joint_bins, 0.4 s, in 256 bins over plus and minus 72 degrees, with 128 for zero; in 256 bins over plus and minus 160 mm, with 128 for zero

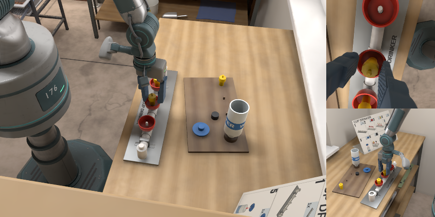R joints -7 37 120 0 23 -86, 489 56 95, 1 0 -100, -100 -5 -1, 37. Torso joints 266. Base. Camera 763 -561 795, -22 62 -75, 94 33 0

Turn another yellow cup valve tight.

131 129 126 129 129 36 104 128 128 128 128
